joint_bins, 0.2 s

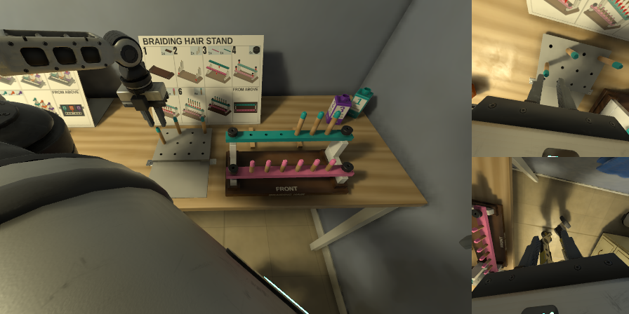R joints 95 59 -82 130 -80 98 100, 326 -202 232, 0 0 -100, -47 -88 0, 42. L joints 71 102 -85 110 89 -76 46, 290 496 117, 0 -1 -100, 61 -79 1, 27. Torso joints 467. Base. Head 37 53. Camera 99 45 493, 49 36 -79, 60 -80 0

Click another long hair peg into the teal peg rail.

128 128 128 128 128 128 128 97 126 130 126 124 129 132 122 62 128 128 128 128 128 128
